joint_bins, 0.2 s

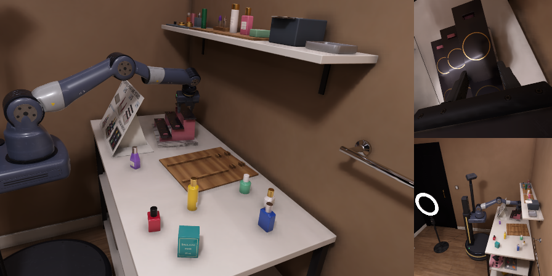R joints 0 74 21 28 76 -77, 772 100 144, 17 46 -87, 95 -32 1, 55. Torso joints 499. Base. Camera 8 -1103 605, 56 73 -40, 81 -58 7

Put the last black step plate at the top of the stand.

128 129 130 128 126 127 106 128 128 128 128
